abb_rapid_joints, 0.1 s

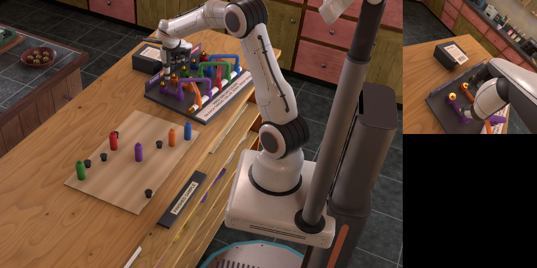R joints 37 29 97 -60 43 75, 547 -474 125, 3 -1 -100, 6 -100 1, 30, tips 21 28 177, 21 98 178, 9 61 106, -14 57 94, -31 56 85. Torso joints 575. Base. Camera 84 1125 1234, 15 -74 -65, -97 -23 5
MoveAbsJ [37.0,29.3,96.9,-60.0,42.5,75.3], vmax, fine, tool0;
g_MoveTo 30.0;
Set_thumb [21.3,28.4,177.0];
Set_index [21.3,98.2,178.4];
Set_middle [9.3,61.3,105.5];
Set_ring [-14.3,56.7,93.7];
Set_little [-30.5,55.7,84.6];
Set_torso [574.8];
Set_base [0.0,0.0,0.0];

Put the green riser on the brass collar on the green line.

MoveAbsJ [31.7,27.0,100.3,-61.6,45.4,78.8], vmax, fine, tool0;
g_MoveTo 26.1;
Set_thumb [21.8,33.4,175.5];
Set_index [22.3,90.1,176.4];
Set_middle [9.2,61.4,104.9];
Set_ring [-14.4,57.2,92.7];
Set_little [-29.9,55.7,83.7];
Set_base [0.0,0.1,0.0];
